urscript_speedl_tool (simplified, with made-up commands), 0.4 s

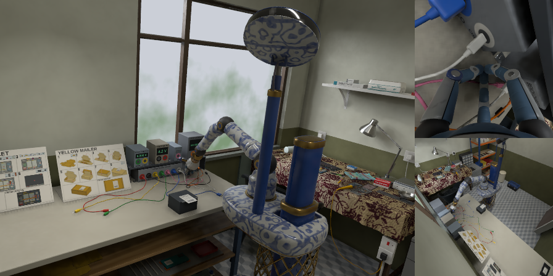R -70 801 2005, -30 83 47, 51 -28 82, 3, tips 0 -9 146, 8 5 146, -8 5 147. Base. Camera 818, 2 26 97, 100 -9 0

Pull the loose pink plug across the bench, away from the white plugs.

speedl(in_tool([-0.007, -0.004, -0.006, 0.00, 0.00, 0.00]), a=5)
rq_move(250)
set_thumb([0.000, 0.000, 0.000])
set_index([0.000, 0.000, 0.000])
set_middle([0.000, 0.000, 0.000])
set_base([0.000, 0.000, 0.000])
